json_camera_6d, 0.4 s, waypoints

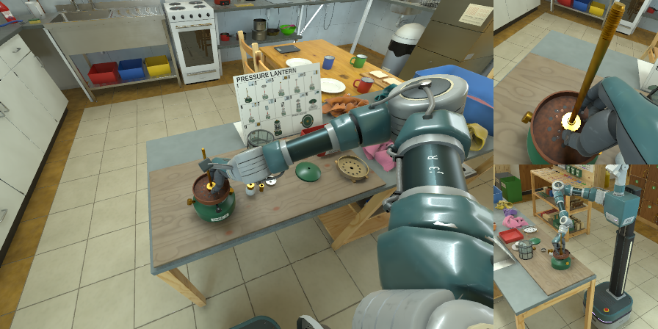R -108 65 623, -39 71 59, -32 -70 63, 13, tips 16 27 124, 15 64 124, 6 45 63, -10 43 56, -22 42 51. Base. Head -20 48. Camera 627, 0 -67 -74
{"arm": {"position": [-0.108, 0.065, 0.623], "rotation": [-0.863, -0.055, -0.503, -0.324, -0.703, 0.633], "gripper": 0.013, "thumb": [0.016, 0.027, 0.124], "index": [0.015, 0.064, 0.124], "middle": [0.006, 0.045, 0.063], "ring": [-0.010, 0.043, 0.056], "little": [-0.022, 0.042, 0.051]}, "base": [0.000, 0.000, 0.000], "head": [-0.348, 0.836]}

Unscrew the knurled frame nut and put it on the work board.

{"arm": {"position": [-0.109, 0.065, 0.625], "rotation": [-0.825, 0.006, -0.566, -0.418, -0.680, 0.602], "gripper": 0.016, "thumb": [0.015, 0.025, 0.124], "index": [0.015, 0.068, 0.125], "middle": [0.006, 0.044, 0.063], "ring": [-0.010, 0.042, 0.056], "little": [-0.022, 0.042, 0.051]}, "base": [0.000, 0.000, 0.000], "head": [-0.347, 0.836]}
